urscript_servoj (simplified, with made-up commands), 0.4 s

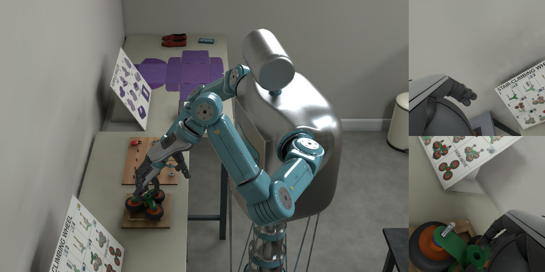R joints 25 50 -55 109 23 -50 46, 424 -209 60, 1 6 -100, 97 26 2, 14, tips 17 26 107, 17 67 108, 7 44 63. L joints 105 50 -47 91 74 -113 32, 464 328 592, 0 0 -100, -100 0 0, 96, tips 15 12 123, 21 -106 124, 4 -106 125. Torso joints 456. Base. Camera 668 1327 1437, -24 -78 -58, -96 29 0
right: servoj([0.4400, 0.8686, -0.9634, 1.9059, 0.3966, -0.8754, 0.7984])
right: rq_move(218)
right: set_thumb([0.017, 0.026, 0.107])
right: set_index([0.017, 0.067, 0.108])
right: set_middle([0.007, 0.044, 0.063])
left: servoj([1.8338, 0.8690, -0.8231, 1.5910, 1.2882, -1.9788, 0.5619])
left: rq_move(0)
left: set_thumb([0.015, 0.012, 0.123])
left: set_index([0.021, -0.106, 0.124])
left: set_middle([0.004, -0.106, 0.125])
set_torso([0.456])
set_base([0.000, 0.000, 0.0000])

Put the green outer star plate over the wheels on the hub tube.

right: servoj([0.4433, 0.8730, -0.9608, 1.9162, 0.4014, -0.8843, 0.7988])
right: rq_move(211)
right: set_thumb([0.017, 0.024, 0.107])
right: set_index([0.017, 0.069, 0.108])
set_base([0.000, 0.000, -0.0002])
